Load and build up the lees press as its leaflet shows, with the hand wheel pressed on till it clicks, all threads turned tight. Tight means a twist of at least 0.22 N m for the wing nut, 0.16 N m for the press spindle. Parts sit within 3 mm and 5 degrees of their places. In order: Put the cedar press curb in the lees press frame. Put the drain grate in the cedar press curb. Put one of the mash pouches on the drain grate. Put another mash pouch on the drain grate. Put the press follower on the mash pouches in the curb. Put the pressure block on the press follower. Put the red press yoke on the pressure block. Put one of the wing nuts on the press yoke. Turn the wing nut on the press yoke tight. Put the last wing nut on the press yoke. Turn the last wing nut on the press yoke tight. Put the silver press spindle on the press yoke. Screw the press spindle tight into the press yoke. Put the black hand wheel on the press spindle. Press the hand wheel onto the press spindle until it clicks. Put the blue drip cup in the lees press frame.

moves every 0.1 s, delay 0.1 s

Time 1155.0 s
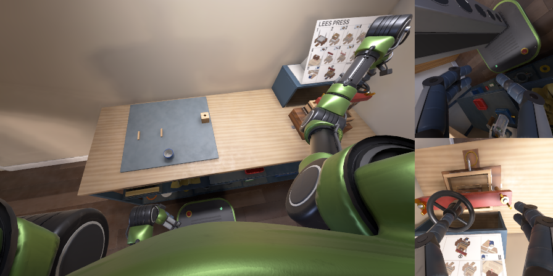C561 R661611381504600501402504483108t500436645i512561647m488561647e601606320 L459705243552582476434556550044t500531646i512470647m488470647e452628164 E491560

R525492502
R532495503t500501500
R532499504t500495499
R528504503t500494498
R518510502t500494498
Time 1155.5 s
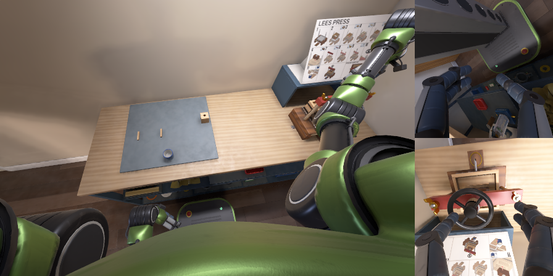C561 R671609382499600499401499483101t500444647i512561647m488561647e607594320 L458705243551582476434556550044t500531646i512470647m488470647e452628164 E491560

R509514500
R502511499
R499506499
hold
hold
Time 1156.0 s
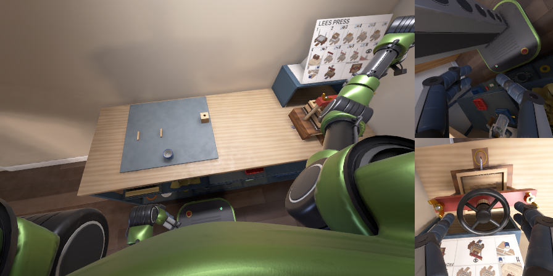C561 R676614383499600500401499483106t500438645i512561647m488561647e609593319 L458705243551582476434556550044t500531646i512470647m488470647e452628164 E491560

hold
Rt500506500i500496500m500495500
hold
Rt500506500i500496500m500495500
Rt500506500i500496500m500495500
Rt500502500i500496500m500495500
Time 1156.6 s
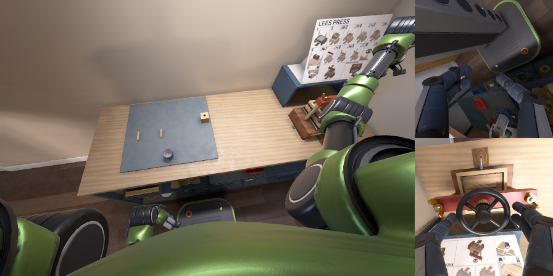C561 R676614383500600500401500483097t500443645i512557647m488557647e608593319 L458705243551582476434556550044t500531646i512470647m488470647e452628164 E491560

Rt500500501i500495500m500495500
Ri500495500m500495500
Ri500495500m500495500
Rt500499500i500495500m500500501
Rt500501500i500499500m500499500
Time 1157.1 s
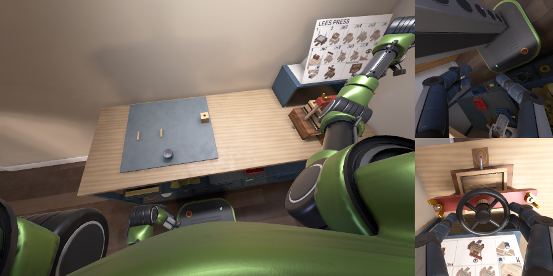C561 R676614383500600500401500483091t500443646i512551647m488551646e608593319 L458705243551582476434556550044t500531646i512470647m488470647e452628164 E491560

Rt500508500i500495500m500494500
Rt500515501i500490501m500488500
Rt500518500i500487500m500486500
Ri500487500m500486500
Rt500518500i500485500m500484500
Rt500517500
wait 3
R499497499
R499496499
R499495499
R499494498
R499493498
R499498498
hold
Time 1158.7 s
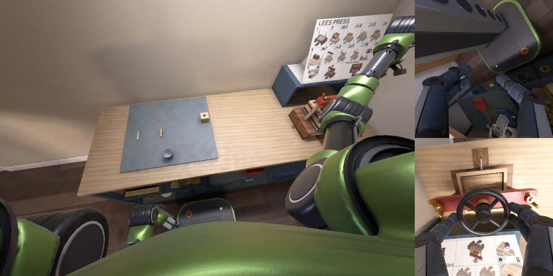C561 R675614383499600500401499483087t500446646i512550647m488550647e608593319 L458705242551582476434556550044t500531646i512470647m488470647e452628164 E491560

hold
R499498499
hold
hold
Rt500510500i500492500m500491500
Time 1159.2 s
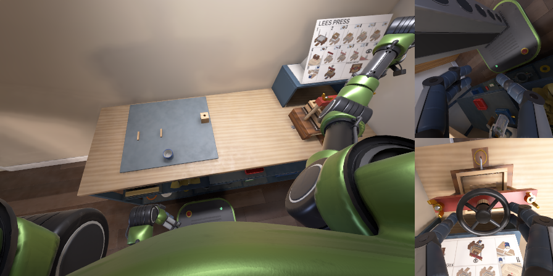C561 R676615383499600500401499483087t500446646i512550647m488550647e608593319 L458705242551582476434556550044t500531646i512470647m488470647e452628164 E491560

Rt500501500i500499500m500499500
Rt500499500i500501500m500501500
Rt500498500i500503500m500503500
Rt500497500i500503500m500503500
Rt500493500i500508500m500509500
Ri500508500
Rt500497500
hold
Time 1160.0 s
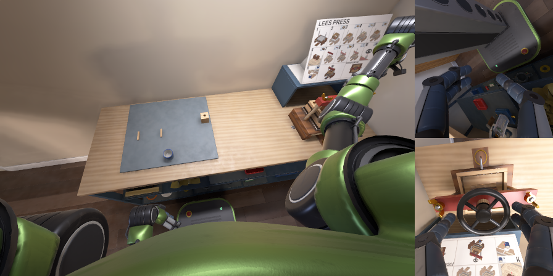C561 R676614383500600500401500483104t500438646i512558647m488559647e609593319 L458705243551582476434556550044t500531646i512470647m488470647e452628164 E491560

hold
R498492498
R496478497
R484465495500497500500
R464462490500493500500
R443470485500489500500
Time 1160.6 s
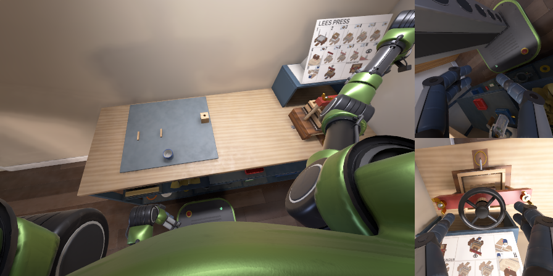C561 R674608383500600500402500482106t500438646i512561647m488561647e608592320 L458705243551582476434556550044t500531646i512470647m488470647e452628164 E491560

R429485481500486500500
R423498480500484500500
R421509479499484500500
R422516479499484500500
R422521479500484500500
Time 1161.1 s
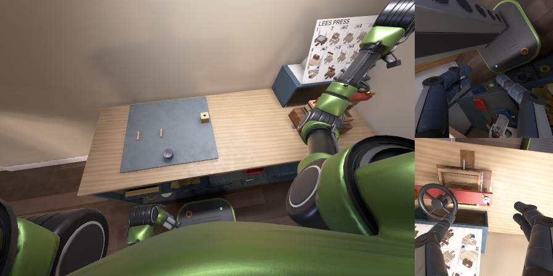C561 R646602376501600501407501463106t500438646i512561647m488561647e597610319 L458705243551582476434556550044t500531646i512470647m488470647e452628164 E491560

R423523479501484498500
R423524479503484496500
R423524479504484496500
R423525478504484496500
R423525478503484497500
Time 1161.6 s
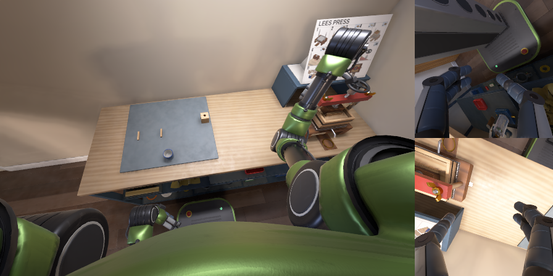C561 R612612367506600506419508441106t500438646i512561647m488561647e577631311 L458705243551582476434556550044t500531646i512470647m488470647e452628164 E491560

R423525479502484499500
R424525480501484500500
R424525480500484501500
R424525480499484501500
R424525480498485502500
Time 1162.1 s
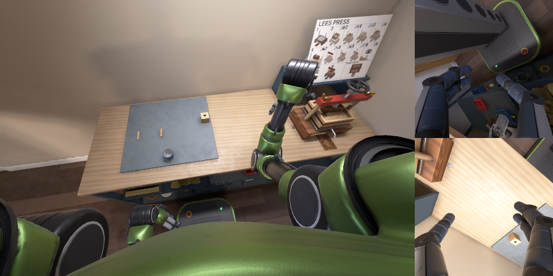C561 R579623358507599511436513424106t500438646i512561647m488561647e558645297 L459705243551582476434556550044t500531646i512470647m488470647e452628164 E491560

R424525480497485502500
R425525480496485503500
R425525480495485503500
R425525481494485502500
R424525481494485502500
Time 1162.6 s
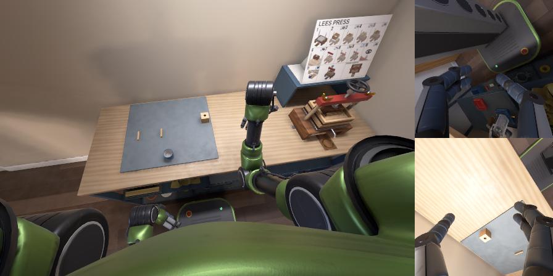C561 R545634349502600508455508411106t500438646i512561647m488561647e546652283 L459705243551582476434556550044t500531646i512470647m488470647e452628164 E491560

R424525481494486501500
R424525481495486501500
R424525480497485501500
R425526480499485501500
R425526480500484501500
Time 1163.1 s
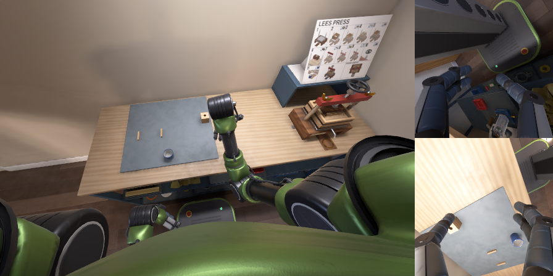C561 R512645341501600500476501403106t500438646i512561647m488561647e537654275 L459705243552582476434556550044t500531646i512470647m488470647e452628164 E491560

R424525480500484501500
R424525480500484501500
R424525481500485501500
R424525481499485502500
R425525481499485502500
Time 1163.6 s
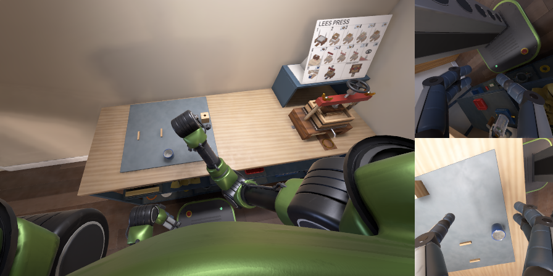C561 R479656332502600501500501400106t500438646i512561647m488561647e530653270 L459705243552582476434556550044t500531646i512470647m488470647e452628164 E491560

R428525481500485501500
R437523483500487501500
R452520486500490501500
R468514491500493502500
R484509495
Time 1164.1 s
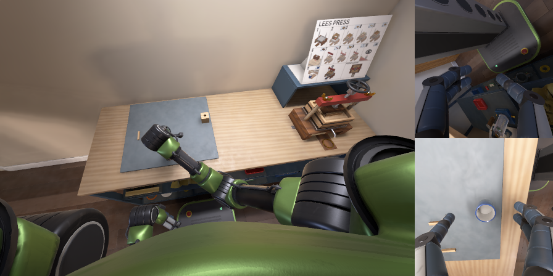C561 R450667325501600500520500402106t500438646i512561647m488561647e519650269 L459705243552582476434556550044t500531646i512470647m488470647e452628164 E491560

R494503498500499501500
hold
hold
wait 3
R503500501
hold
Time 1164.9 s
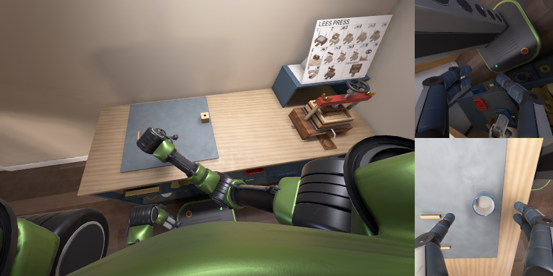C561 R445669323500600500523500403106t500438646i512561647m488561647e518650269 L459705243552582476434556550044t500531646i512470647m488470647e452628164 E491560

hold
R501500500
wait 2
R501501499t500502500i500499500m500498500
R501503499t500511500i500490500m500490500
R501505499t500512500i500489500m500489500
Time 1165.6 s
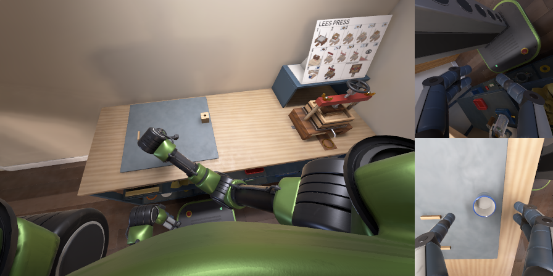C561 R446670324500600500523500403104t500439646i512560647m488560647e518650269 L459705243552582476434556550044t500531646i512470647m488470647e452628164 E491560

R501505499t500512500i500489500m500489500
R501505499t500502500i500499500m500499500
R501505499t500508500i500495500m500494500
R500507499t500501500i500500499m500499500
R500509499t500507500i500495500m500494500
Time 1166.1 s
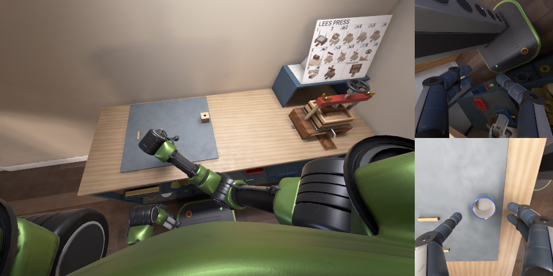C561 R446672323500600500523500403078t500453646i512549647m488548647e519650268 L459705243552582476434556550044t500531646i512470647m488470647e452628164 E491560

R501514499500499501500t500499500i500498500m500499500
R501518499
R501522499
R501521500
R501515500
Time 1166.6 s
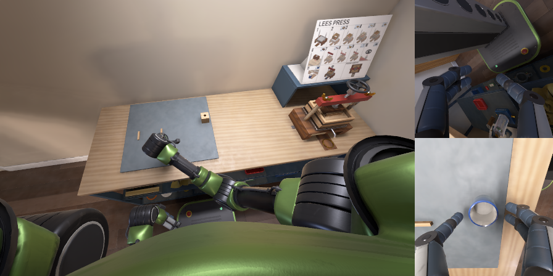C561 R445680323500600500524500403076t500453646i512546647m488546647e521651267 L459705243552582476434556550044t500531646i512470647m488470647e452628164 E491560

hold
hold
hold
Rt500504500i500496500m500496500
Rt500505500i500495500
Ri500495500m500495500
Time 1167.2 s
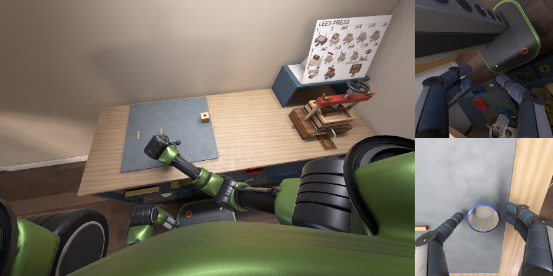C561 R446682323500600500524500403073t500455646i512545647m488544647e522652267 L459705243552582476434556550044t500531646i512470647m488470647e452628164 E491560

Rt500505500i500495500m500495500
Rt500505500i500495500m500495500
Rt500505500i500495500m500495500
Rt500505500i500495500m500495500
Rt500505500i500495500m500495500
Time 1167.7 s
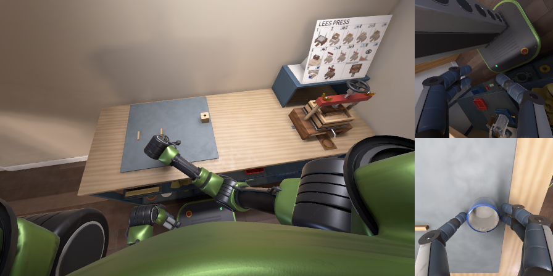C561 R446682323500600500524500403059t500462646i512537647m488538647e522652267 L459705243552582476434556550044t500531646i512470647m488470647e452628164 E491560

Rt500505500i500495500m500495500
Rt500505500i500495500m500495500
Rt500501500i500495500m500494500
Rt500499500i500495500m500494500
Rt500505499i500497499m500497499
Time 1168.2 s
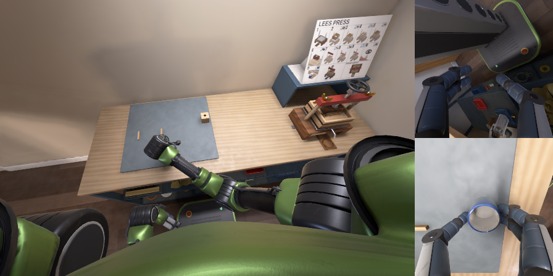C561 R446682323500600500524500403048t500466646i512531647m488531647e522652267 L459705243552582476434556550044t500531646i512470647m488470647e452628164 E491560

Rt500515496i500492498m500492498
Rt500523493i500487496m500487496
Rt500523493i500484496m500484496
R501497499i500482495m500482495
R503484499500501500500
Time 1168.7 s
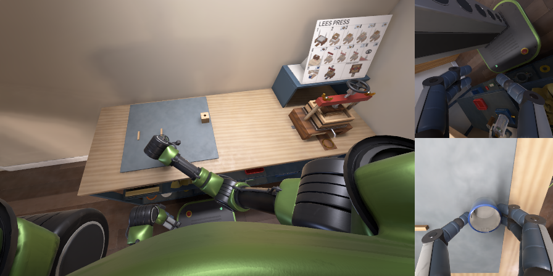C561 R446682323500600500524500403044t500470644i512531647m488531647e522652267 L459705243552582476434556550044t500531646i512470647m488470647e452628164 E491560

R509469500500502500500
R527458501500506500500
R548457502500509500500
R566464502500512500500
R576472503499514499500
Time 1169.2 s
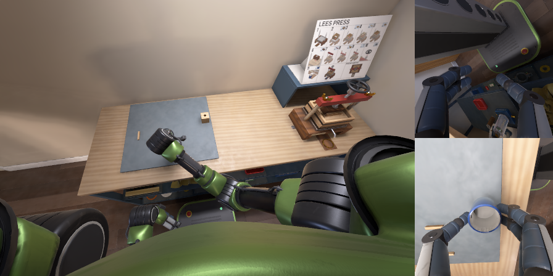C561 R456668324499600500516501401044t500470644i512531646m488531647e524652267 L459705243552582476434556550044t500531646i512470647m488470647e453628164 E491560

R580477503499516499500
R581479503499516499500
R581480503500516499500
R581480502500516499500
R581480502500516499500
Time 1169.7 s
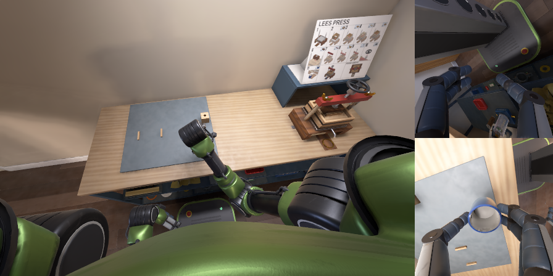C561 R491658326499600500493500400044t500470644i512531646m488531647e538656263 L459705243552582476434556550044t500531646i512470647m488470647e452628164 E491560

R581480502500516499500
R581480503500516498500
R580479505500516498500
R578479513500516498500
R577479521500516499500
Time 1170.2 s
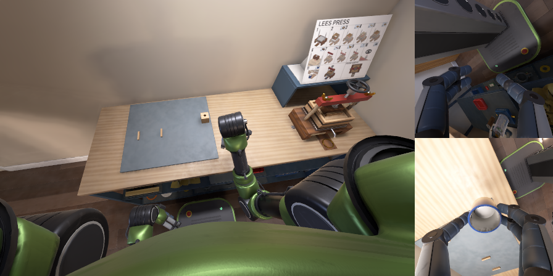C561 R526649328499600500469500405044t500470644i512531646m488531647e547658260 L459705243552582476434556550044t500531646i512470647m488470647e452628164 E491560

R579480523501516499500
R583480520502516498500
R586480514504516497500
R588479509505515496500
R588479503505515496500
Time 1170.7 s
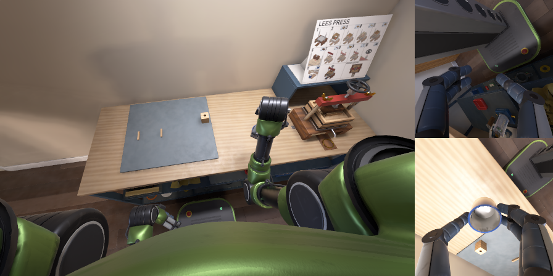C561 R562640336500600503447503415044t500470644i512531646m488531647e551656270 L459705243552582476434556550044t500531646i512470647m488470647e452628164 E491560

R587479496505516496500
R582479487505517497500
R577479480504518498500
R575478482503519498500
R576479489502518499500
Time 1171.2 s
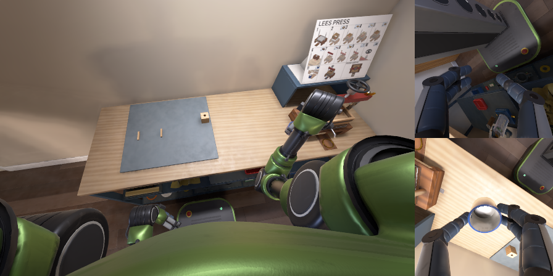C561 R598631333505599509428510432044t500470644i512531646m488531647e564653278 L459705243552582476434556550044t500531646i512470647m488470647e452628164 E491560

R578479497500517500500
R580479501498516501500
R581478502496516502500
R581479503495515503500
R581480503495515504500
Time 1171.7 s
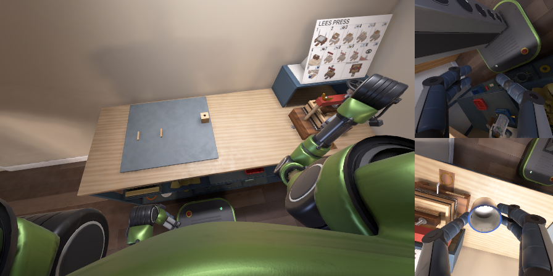C561 R633622333504600506413506452044t500470644i512531646m488531647e584644288 L458705243552582476434556550044t500531646i512470647m488470647e452628164 E491560

R581483503495515504500
R582487502497516502500
R581494502499516501500
R575506502500515499500
R565519501500513499500
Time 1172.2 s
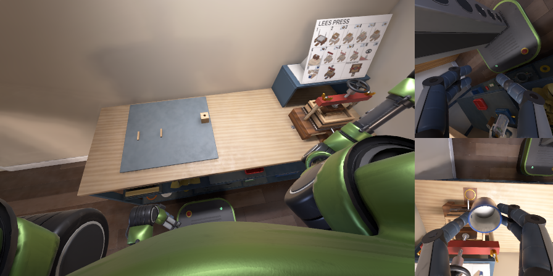C561 R668617334499600500404499473044t500470644i512531646m488531647e606627294 L458705243552582476434556550044t500531646i512470647m488470647e452628164 E491560

R545535501500509498500
R525546500501505498500
R510552500
R502554500
R500555500
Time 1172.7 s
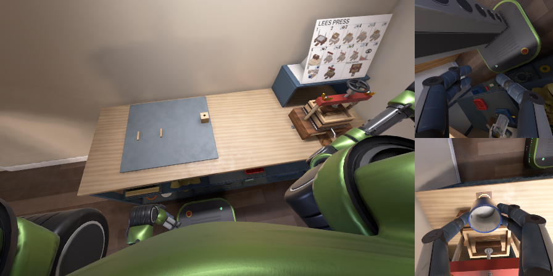C561 R684635335500600500401500483044t500470644i512531646m488531647e609626291 L458705243551582476434556550044t500531646i512470647m488470647e452628164 E491560

R499555499
R499554499
R499553499
R499553499
R499552499
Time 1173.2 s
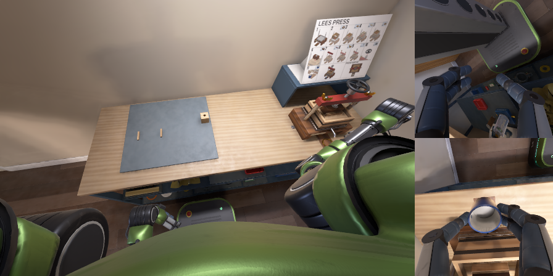C561 R684659335500600500401500483044t500470644i512531646m488531647e602635286 L458705243551582476434556550044t500531646i512470647m488470647e452628164 E491560

R499546499
R499537499
R499522499
Rt500520495
hold
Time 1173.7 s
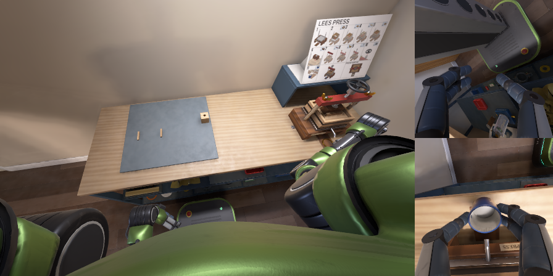C561 R684677335500600500401500483044t500470644i512531646m488531647e598639283 L458705243551582476434556550044t500531646i512470647m488470647e452628164 E491560

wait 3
R498498500
hold
R498498499
hold
hold
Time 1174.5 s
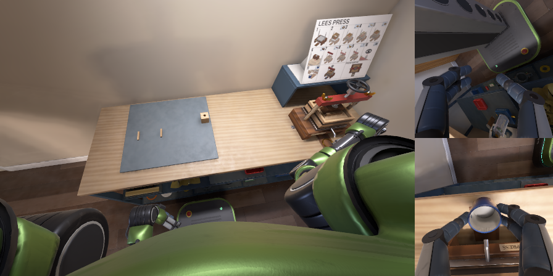C561 R684677335500600500401500483044t500470645i512530646m488530646e598640283 L458705243551582476434556550044t500531646i512470647m488470647e452628164 E491560

hold
R500508502499500501500
R500515504499500502500
R499515510
R498510515
R496504520
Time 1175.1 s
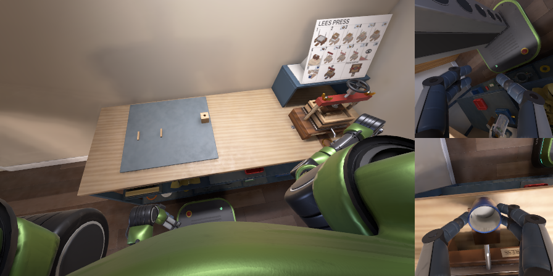C561 R684681336499600499401498483044t500470645i512530646m488530646e598639284 L458705243551582476434556550044t500531646i512470647m488470647e452628164 E491560

R496501520
R496499520
R496498518
R497498512
hold
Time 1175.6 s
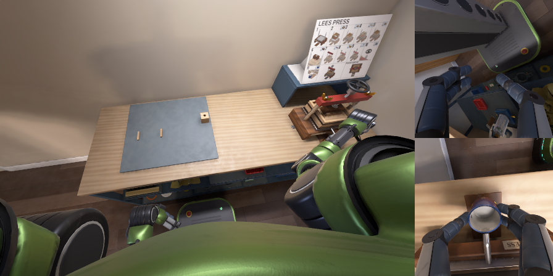C561 R683682345498600499401498483044t500470645i512530646m488530646e599636289 L458705243551582476434556550044t500531646i512470647m488470647e452628164 E491560

hold
hold
R499499499
R499501499
R499502499
R499503500
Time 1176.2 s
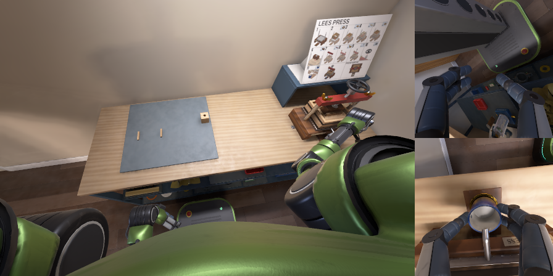C561 R682682347499600499401498483044t500470645i512530646m488530646e599635289 L458705243551582476434556550044t500531646i512470647m488470647e452628164 E491560

R499504500
R499505499
hold
R499501499
R499499499
hold
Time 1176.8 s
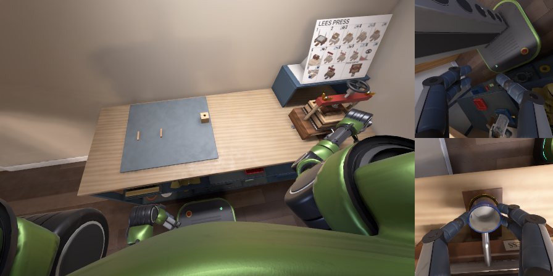C561 R682684347499600500401499483044t500469645i512530646m488530646e599635289 L458705243552582476434556550044t500531646i512470647m488470647e452628164 E491560

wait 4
Rt500511498i500490498m500490498
Rt500501500i500499500m500499500
R500499499t500499500i500501500m500501500
Rt500498500i500503500m500503500
Rt500497500i500503500m500503500
Rt500493500i500507500m500507500
Rt500490500i500509500m500510500
Rm500507500
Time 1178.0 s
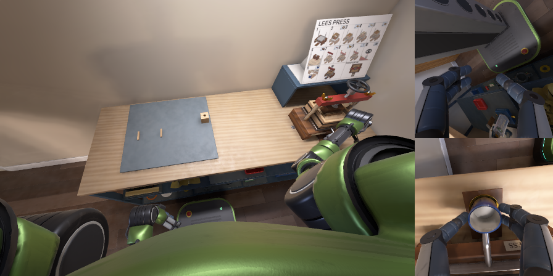C561 R682684347499600499401498483053t500465645i512535646m488535647e599635289 L458705243551582476434556550044t500531646i512470647m488470647e452628164 E491560

Rt500496500
hold
R499492500
R499479500
R499465498
